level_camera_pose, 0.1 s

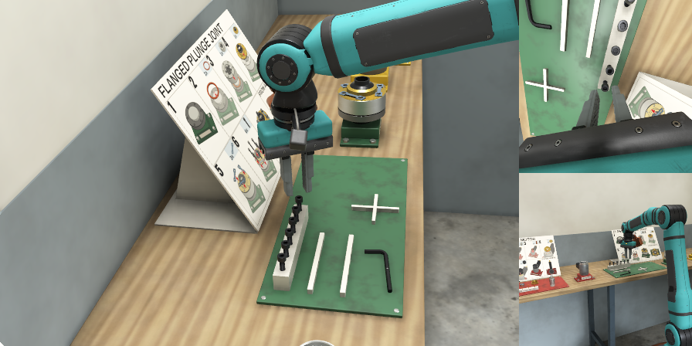R 22 544 858, 0 100 1, -97 0 -26, 22. Camera 1427, -4 51 86, 100 8 0
R505636464500600501403500474022

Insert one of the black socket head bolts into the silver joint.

R505640464500600501403500476022
